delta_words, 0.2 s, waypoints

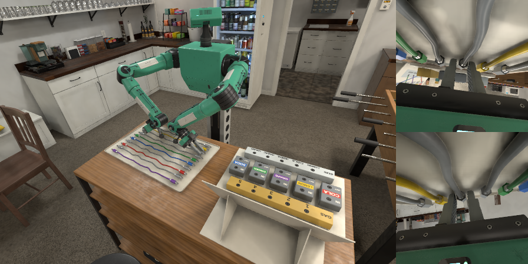R -399 755 1134, -66 60 45, -56 0 -83, 20. L -27 754 884, 66 62 -44, 55 0 83, 20. Base. Camera 775, -3 57 82, 100 5 0

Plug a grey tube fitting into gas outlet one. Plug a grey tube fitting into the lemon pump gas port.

R down 1 tipaway 0 close 20 L right 0 cw 1 close 20
